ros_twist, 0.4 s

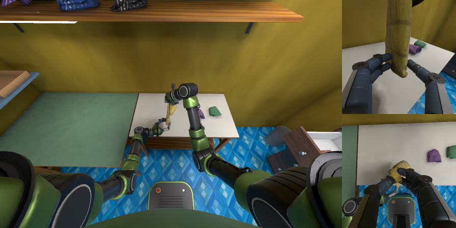R 621 -6 367, 47 3 -88, 6 -100 0, 0, tips 0 -7 146, 12 5 148, -12 5 147. L 595 31 151, 74 -65 -18, -66 -75 -1, 31, tips 0 24 146, 12 -24 147, -12 -24 147. Base. Head 0 54. Camera 107 1 948, 58 0 -81, 0 -100 0

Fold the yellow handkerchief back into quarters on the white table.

right_twist: {linear: {x: 0.000, y: 0.000, z: 0.000}, angular: {x: 0.00, y: 0.00, z: 0.00}}
right_gripper: {position: 0.000}
right_thumb: {thumb_x: 0.000, thumb_y: 0.000, thumb_z: 0.000}
right_index: {index_x: 0.000, index_y: 0.000, index_z: 0.000}
right_middle: {middle_x: 0.000, middle_y: 0.000, middle_z: 0.000}
left_twist: {linear: {x: 0.000, y: 0.000, z: 0.000}, angular: {x: 0.00, y: 0.00, z: 0.00}}
left_gripper: {position: 0.016}
left_thumb: {thumb_x: 0.000, thumb_y: -0.015, thumb_z: 0.000}
left_index: {index_x: 0.000, index_y: 0.014, index_z: 0.000}
left_middle: {middle_x: 0.000, middle_y: 0.014, middle_z: 0.000}
cmd_vel: {linear: {x: 0.000, y: 0.000}, angular: {z: 0.000}}
head: {pan: 0.00, tilt: 0.00}
